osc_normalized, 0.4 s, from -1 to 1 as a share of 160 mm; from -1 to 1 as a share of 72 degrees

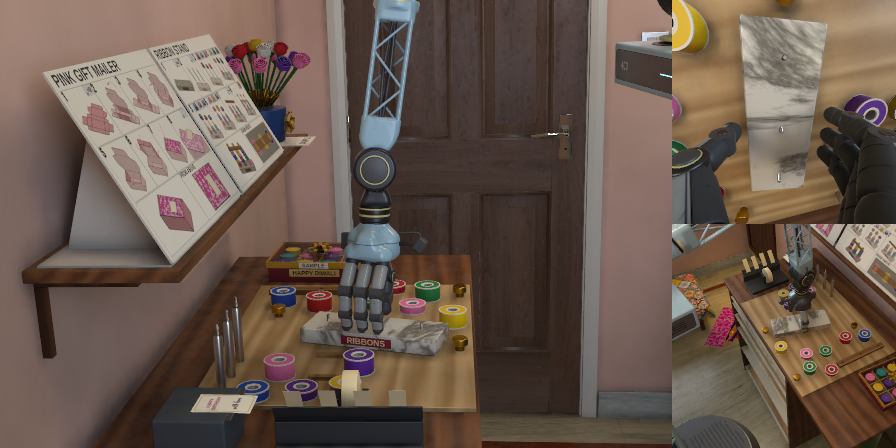R 676 25 68, 5 10 -99, 41 91 11, 107, tips 0 -70 176, 30 61 179, 0 61 179, -30 61 179. Camera 799 1703 680, -3 -97 -25, -100 5 -4

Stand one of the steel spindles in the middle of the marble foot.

[-0.001, -0.001, 0.073, 0.000, 0.000, 0.000, -0.62, 0.000, -0.011, 0.001, 0.000, 0.023, 0.001, 0.000, 0.028, 0.001, 0.000, 0.028, 0.001]
